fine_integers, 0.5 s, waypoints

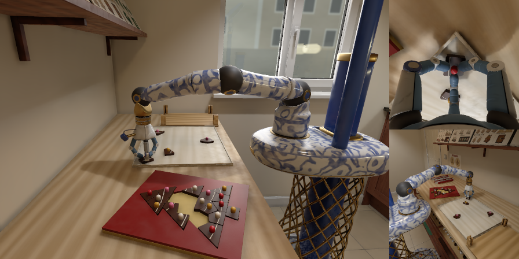R 666 46 21, -1 1 -100, 28 -96 -1, 20, tips 0 -18 132, 15 9 133, -15 9 132. Base. Camera 525 908 435, -6 -95 -32, -100 6 2
66618,4618,2061,-30988,-4416,86,1960,0,-1755,13226,1549,918,13254,-1543,898,13228,0,0,0

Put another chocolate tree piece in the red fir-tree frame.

66619,4620,2080,-30989,-4417,82,0,0,-1294,13148,1105,667,13184,-1130,643,13170,-7,-13,0
